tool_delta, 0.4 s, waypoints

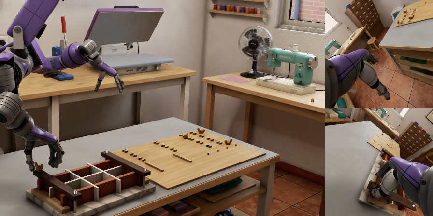R -335 554 1298, 1 100 0, 76 -1 65, 46, tips 15 16 124, 21 77 126, 4 77 125, -12 78 122. L -235 533 2189, 0 100 0, -100 0 -7, 96, tips 15 12 123, 21 -106 124, 4 -106 125, -13 -107 122. Base. Camera 654, 1 27 96, 100 -4 0

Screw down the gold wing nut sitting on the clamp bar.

R521514501502500498501t500500500i500500500m500500500r500499500 L500500500 B500500500
